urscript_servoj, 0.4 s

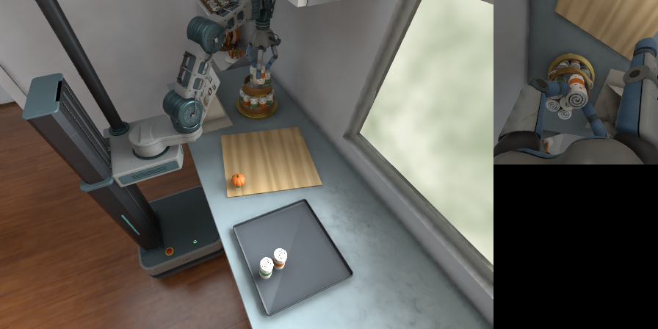R joints 9 -32 27 62 -2 91 -125, 625 144 1099, 0 0 -100, -86 50 0, 39, tips 0 -28 157, 121 0 141, 0 30 157, -118 0 143. Torso joints 589. Base. Camera 177 -813 1683, 22 59 -78, 93 -37 -2
servoj([0.1564, -0.5520, 0.4698, 1.0814, -0.0356, 1.5931, -2.1838])
rq_move(193)
set_thumb([0.000, -0.028, 0.157])
set_index([0.121, 0.000, 0.141])
set_middle([0.000, 0.030, 0.157])
set_ring([-0.118, 0.000, 0.143])
set_torso([0.589])
set_base([0.000, 0.000, 0.0000])

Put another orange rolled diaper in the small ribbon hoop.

servoj([0.1139, -0.5214, 0.4942, 1.1667, 0.0022, 1.4843, -2.2096])
rq_move(197)
set_thumb([0.000, -0.027, 0.156])
set_index([0.121, 0.000, 0.142])
set_middle([0.000, 0.028, 0.157])
set_base([0.000, 0.000, 0.0005])
